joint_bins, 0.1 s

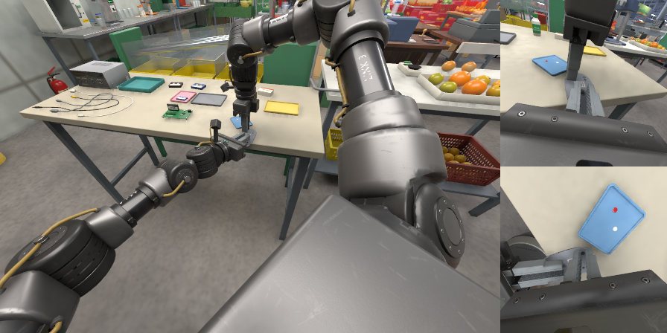R joints -49 140 33 89 -62 30 104, 550 -447 16, 1 0 -100, 45 -89 0, 10. L joints 70 -21 -87 61 -8 -9 -110, 511 -405 16, 24 -95 -19, -97 -24 0, 12. Torso joints 506. Camera 108 -55 404, 51 -48 -71, -68 -73 0

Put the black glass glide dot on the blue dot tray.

128 129 128 127 128 129 128 24 128 128 128 128 128 128 128 27 128
